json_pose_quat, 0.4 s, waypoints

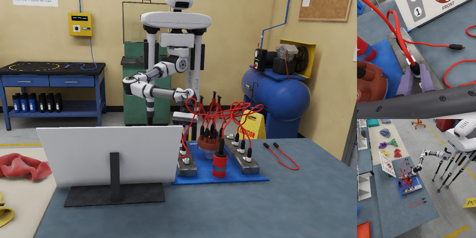R 841 -52 95, 71 -25 -66, -33 -94 0, 15. Base. Camera 2011 -248 605, -93 14 -33, 14 99 4
{"arm": {"position": [0.841, -0.052, 0.095], "rotation": [0.070, 0.898, -0.153, 0.406], "gripper": 0.015}, "base": [0.000, 0.000, 0.000]}

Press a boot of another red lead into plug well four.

{"arm": {"position": [0.843, -0.052, 0.084], "rotation": [0.070, 0.900, -0.153, 0.403], "gripper": 0.000}}
